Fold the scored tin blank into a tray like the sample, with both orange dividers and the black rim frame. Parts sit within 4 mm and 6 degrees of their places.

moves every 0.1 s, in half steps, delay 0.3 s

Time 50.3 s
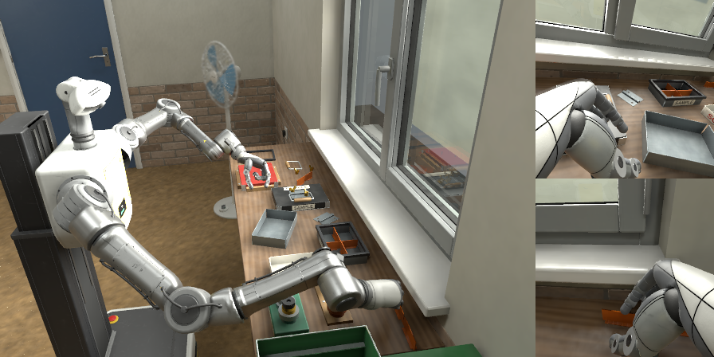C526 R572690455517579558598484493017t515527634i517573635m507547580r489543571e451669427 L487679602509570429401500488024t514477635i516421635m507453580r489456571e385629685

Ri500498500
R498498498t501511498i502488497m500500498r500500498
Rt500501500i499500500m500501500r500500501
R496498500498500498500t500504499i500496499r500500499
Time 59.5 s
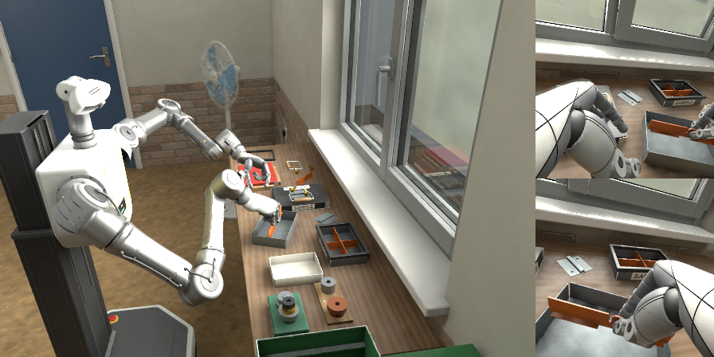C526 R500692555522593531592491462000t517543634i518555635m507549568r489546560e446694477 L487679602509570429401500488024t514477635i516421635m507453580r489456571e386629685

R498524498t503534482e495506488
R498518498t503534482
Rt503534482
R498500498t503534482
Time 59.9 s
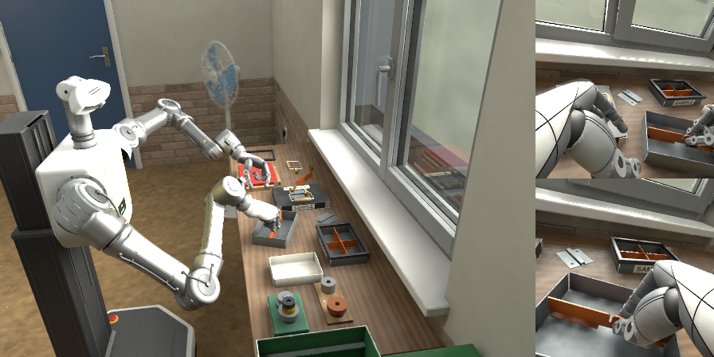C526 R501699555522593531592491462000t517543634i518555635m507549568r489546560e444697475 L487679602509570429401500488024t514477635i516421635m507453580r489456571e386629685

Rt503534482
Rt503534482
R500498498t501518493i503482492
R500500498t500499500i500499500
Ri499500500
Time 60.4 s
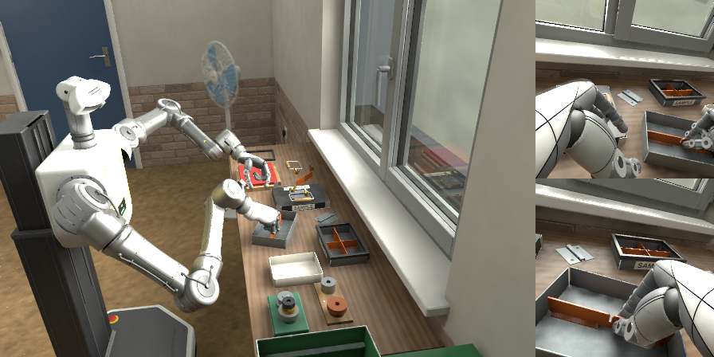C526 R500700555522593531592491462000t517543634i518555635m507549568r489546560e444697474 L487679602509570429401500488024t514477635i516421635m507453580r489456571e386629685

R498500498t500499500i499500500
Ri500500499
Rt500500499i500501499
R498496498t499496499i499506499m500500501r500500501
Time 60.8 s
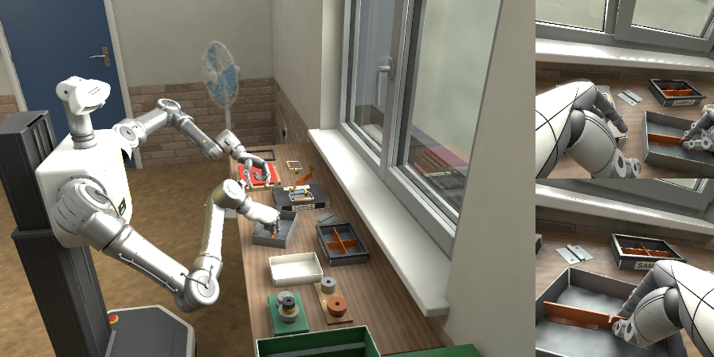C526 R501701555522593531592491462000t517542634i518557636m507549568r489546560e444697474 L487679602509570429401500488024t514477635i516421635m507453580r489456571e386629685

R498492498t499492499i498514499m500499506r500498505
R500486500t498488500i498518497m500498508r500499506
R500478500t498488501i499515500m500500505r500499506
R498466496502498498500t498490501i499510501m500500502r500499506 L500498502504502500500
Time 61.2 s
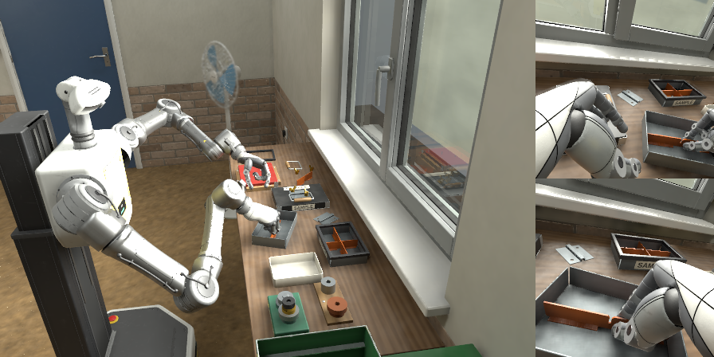C526 R500701555522593531592491462000t517539634i518557636m507549568r489546560e443697474 L487679602509570429401500488024t514477635i516421635m507453580r489456571e386629685

R497454490t499493500i500506501m500500502r500499505 L507498505508502497500
R496456482504496500500m500500502 L515500515514506495500
R496470476506492501500i500502500m500500502e501496494 L524502526521510492500e522472494
R497482468508488501500m500500502r500500501e498500460 L531500533529512489500e526468494
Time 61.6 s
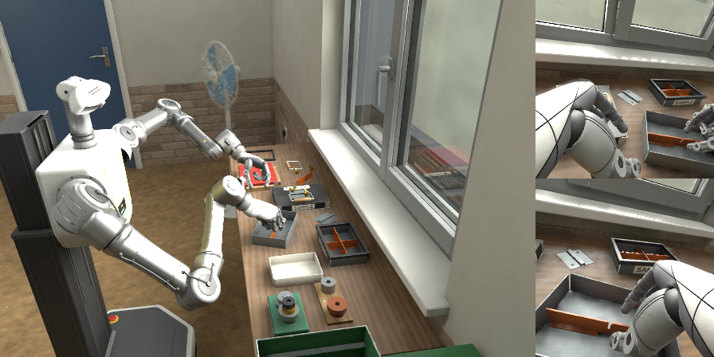C526 R501697555522592531592491462017t515528634i516574634m507548575r489545566e445696475 L487679602508571430401500488024t514477635i516421635m507453580r489456571e386628685

R497488466510488501500m500500502e495500448 L533502535533512487500e525474492
R497488466510488501500m500500502 L533502535533512487500e525482492
R495488466510488501500m500500502 L533504537531512487500
R495490466510488499500 L533504537531512489500
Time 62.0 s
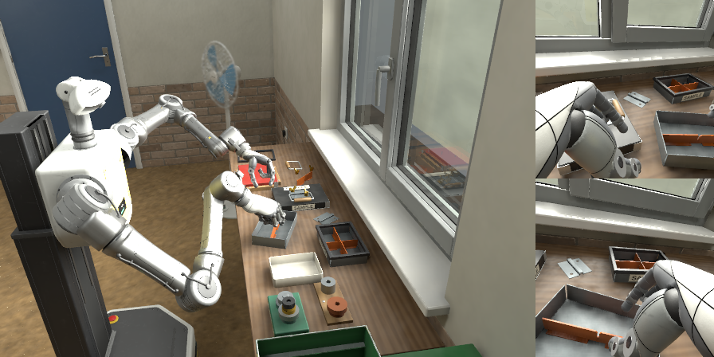C526 R500689551520591536594493467024t514523634i516578635m507547577r489544571e445695471 L492680608508580441400507496024t514477635i516421635m507453580r489456571e389624684

R497490466510488499500 L533504537533512487500
R497490466510490501500m500500501 L533502535533514487500
R497490466510490501500 L531504535533514487500
R497490466510488501500 L533504535533512487500
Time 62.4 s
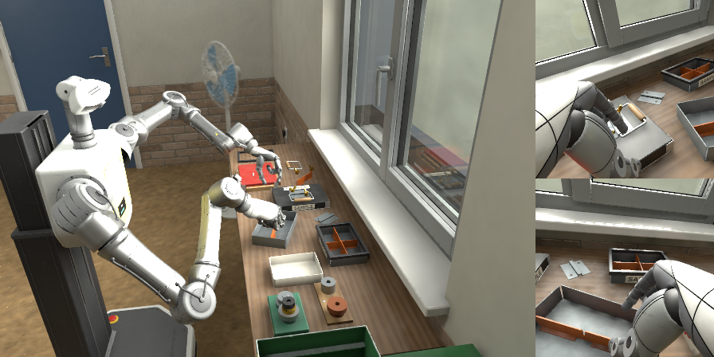C526 R499687544516588545597495475025t514522634i516579635m507547579r489544571e443696460 L500682617511591460402516508024t514477635i516421635m507453580r489456571e394620683

R495490466510488501500 L533506537531512487500
R495490466508488501500 L533504537531512487500
R497490466508488499500 L531506535533512487500
R497490466510488499500e482496453 L531506535533512487500
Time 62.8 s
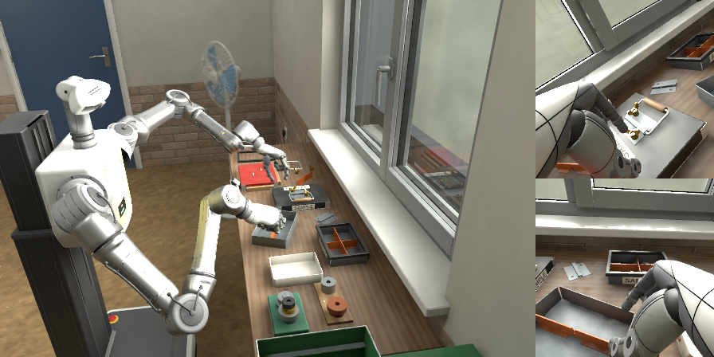C526 R499685538511585552599498483024t514522634i516579635m507547580r489544571e439698451 L507684626517597482405521523024t514477635i516421635m507453580r489456571e398619681

R497490466510488501500 L531506535531512487500
R497490466510488501500 L533506535531514487500
R497490466510490501500 L533506537533514487500
R497492466510490501500 L531506537533512487500
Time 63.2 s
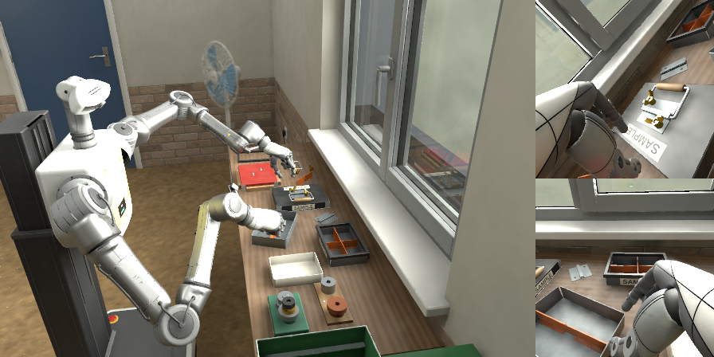C526 R498683531506581558600498492024t514522634i516579635m507547580r489544571e435697442 L515685636525597503410522537024t514477635i516421635m507453580r489456571e402620680

R495490466510488501500 L531508537531512487500
R497490466510488501500 L531508537531512487500
R497490468508488499500 L531508535531512487500
R498492472508490499500 L527508532529512489500
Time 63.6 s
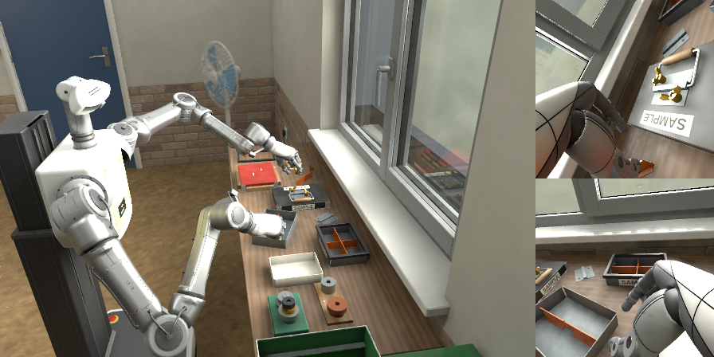C526 R498681524500577564600500500024t514522634i516579635m507547580r489544571e430696433 L523687645535591522416520551024t514477635i516421635m507453580r489456571e406622678

R498492474508492501500 L523506530525510490500
R496494482506494501500 L516504519515506493500
R497498492 L505500508508502497500
hold
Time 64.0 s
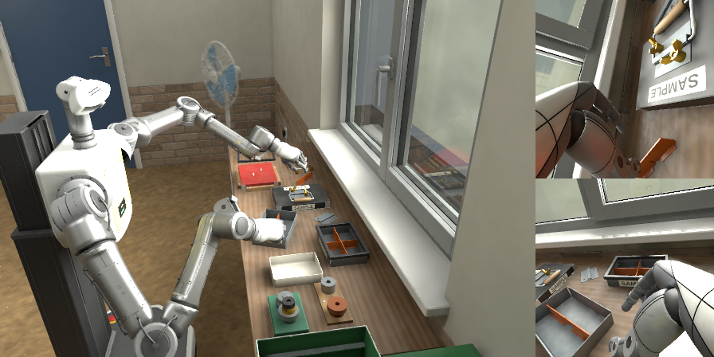C526 R497679518494572569600500509024t514522634i516579635m507547580r489544571e426695425 L531689654545581538423513562024t514477635i516421635m507453580r489456571e409626677

hold
hold
hold
hold
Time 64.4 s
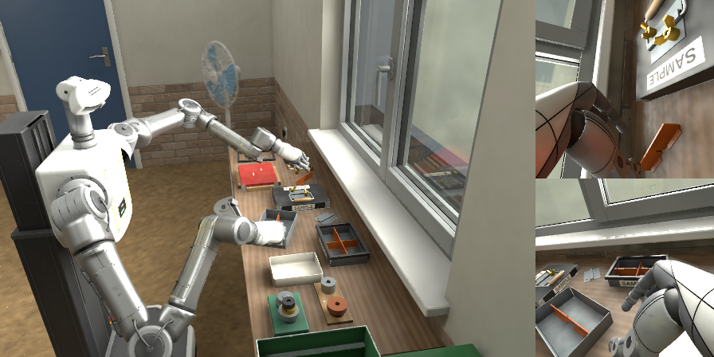C526 R497679516492570570599500512024t514522634i516579635m507547580r489544571e425694423 L533689657548576543425511565024t514477635i516421635m507453580r489456571e410628676

L500496498
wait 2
L498496498
hold
L498500498t500498499i500501500
L498512498500500498500t501494499i500504500
L498526496t501495500
L496534496i500504500
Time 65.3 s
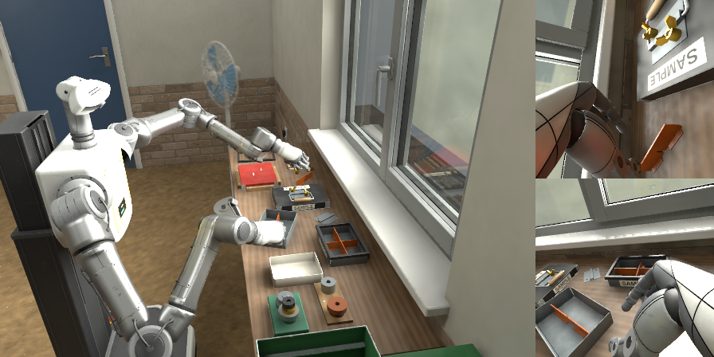C526 R497679516492570570599500512024t514522634i516579635m507547580r489544571e425694423 L533689656548576543425511565024t514477635i516421635m507453580r489456571e410628676

L496536496498502498500t500497500i500504500
L498532496t501496500i500504500
R498498498 L498528496i500504500
L498516496t501497500i500504500
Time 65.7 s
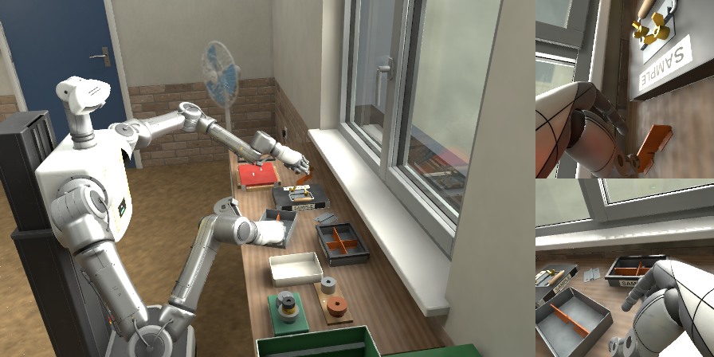C526 R497679516492571570599500512024t514522634i516579635m507547580r489544571e425694423 L533694656549576543425511565017t515472634i516425635m507453580r489456571e410633676

Lt501497500i500504500
Lt500497500i500504500
Lt500497500i500504500
Lt500497500i500505500
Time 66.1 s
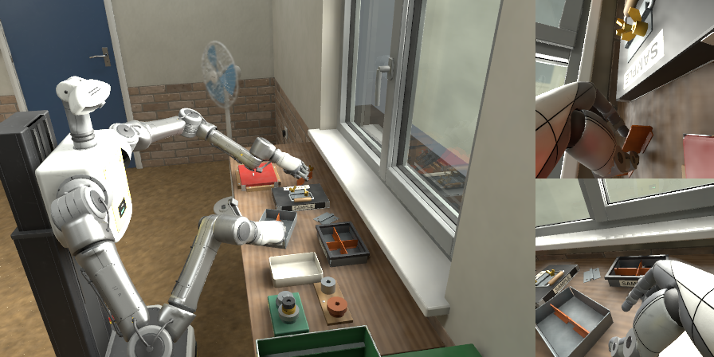C526 R497679516492571570599500512024t514522634i516579635m507547580r489544571e425694423 L533700655550576542426512566011t515468634i517429635m507453580r489456571e409638676

Lt500496500i500505500
Li501505500
Lt501496500i501505500
Lt501496500i501505500
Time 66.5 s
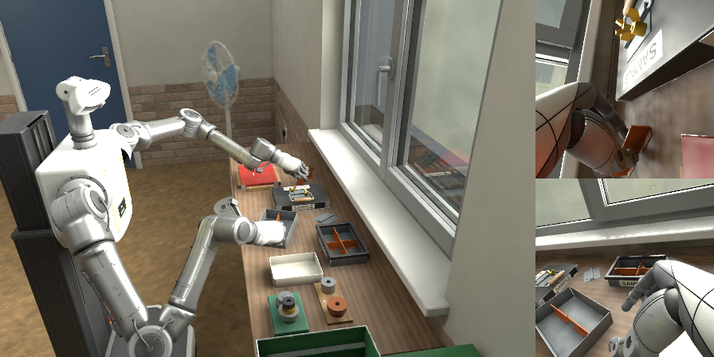C526 R497679516492570570599500512024t514522634i516579635m507547580r489544571e425694423 L533700655550576542426512566005t516465634i517434635m507453580r489456571e409639676

Li500505500
Lt500496500i500505500
Lt500496500
L498492500t500500499i500502499
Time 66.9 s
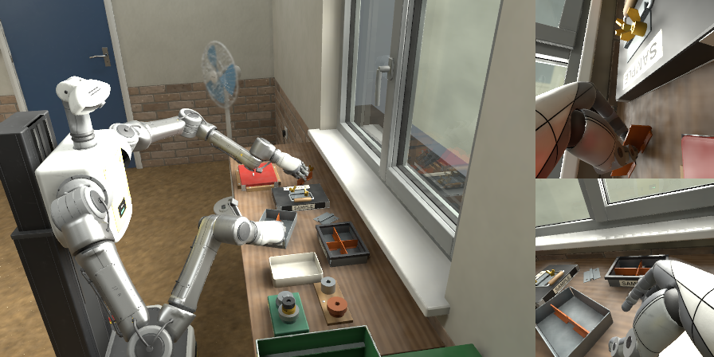C526 R497679516492571570599500512024t514522634i516579635m507547580r489544571e425694423 L533700655550576542426512566000t517461634i518440636m507453580r489456571e409639676

L498472500t501488495i503514494m500500498r500500499
L498450498t503475489i505526487m500500496r500500497
L495432492t504466483i507533481e500444504
L490428483500504500500t504467484m500500496r500500497e502434504
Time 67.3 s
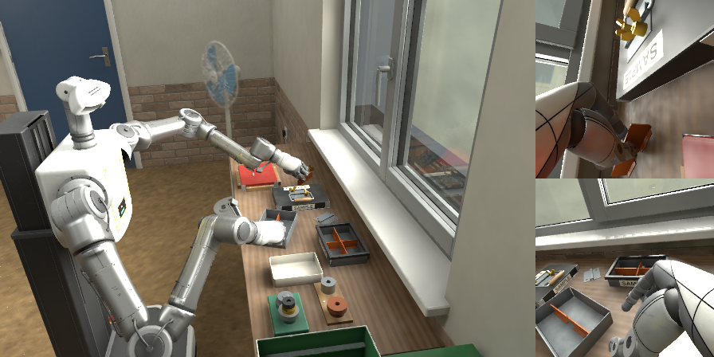C526 R497679516492570570599500512024t514522634i516579635m507547580r489544571e425694423 L533700656550576542426513566000t517459635i518443636m507453580r489456571e409638676

Re502500502 L481436462500514500500t504468484i506531482m500500497r500500497e496442504
L472450438500522500500t504468484m500500497r500500497
L465472421500528500500t504468484m500500497r500500497
L460488409500532500500t504469484m500500497r500499497
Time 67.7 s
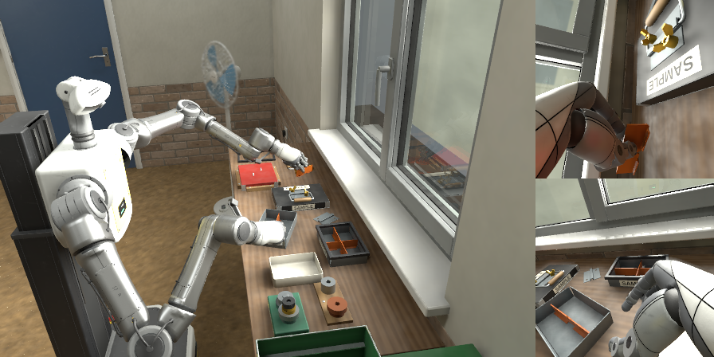C526 R497679516492570570599500512024t514522634i516579635m507547580r489544571e425694423 L532689655550576542426513566000t517457633i518445635m507453577r489456569e408627677

L457496405500532500500t504469484m500500497r500499497
L457498403500532502500t504469484m500500497r500499497
L459500403500534502500t504469484m500499497r500499497
L459498403500534500500t504469484
